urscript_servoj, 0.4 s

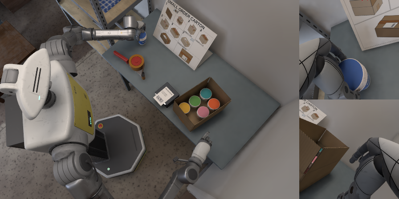R joints 19 57 -51 96 -16 2 69, 626 -232 200, 40 34 -85, 65 55 52, 52, tips 11 4 134, 16 98 136, 7 47 80, -11 43 71. L joints -4 49 -11 95 22 -68 68, 474 592 84, -9 -14 -99, -62 -77 17, 45, tips 12 -9 134, 17 -92 135, 7 -48 75, -11 -43 67. Torso joints 901. Base. Camera 389 -329 1374, 1 32 -95, 96 -25 -7
servoj([0.3392, 0.9864, -0.8939, 1.6680, -0.2847, 0.0318, 1.2119]) # right
rq_move(126) # right
set_thumb([0.011, 0.004, 0.134]) # right
set_index([0.016, 0.098, 0.136]) # right
set_middle([0.007, 0.047, 0.080]) # right
set_ring([-0.011, 0.043, 0.071]) # right
servoj([-0.0746, 0.8486, -0.1940, 1.6584, 0.3790, -1.1925, 1.1940]) # left
rq_move(146) # left
set_thumb([0.012, -0.009, 0.134]) # left
set_index([0.017, -0.092, 0.135]) # left
set_middle([0.007, -0.048, 0.075]) # left
set_ring([-0.011, -0.043, 0.067]) # left
set_torso([0.901])
set_base([0.000, 0.000, 0.0000])

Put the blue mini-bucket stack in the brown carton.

servoj([0.3384, 0.9848, -0.8933, 1.6657, -0.2849, 0.0333, 1.2109]) # right
rq_move(127) # right
set_middle([0.007, 0.047, 0.079]) # right
set_ring([-0.011, 0.044, 0.071]) # right
servoj([-0.0848, 0.9159, -0.1756, 1.8481, 0.4341, -1.3213, 1.2065]) # left
rq_move(183) # left
set_thumb([0.012, -0.022, 0.134]) # left
set_index([0.017, -0.080, 0.135]) # left
set_middle([0.007, -0.048, 0.071]) # left
set_ring([-0.011, -0.044, 0.062]) # left
set_base([0.000, 0.000, -0.0002])
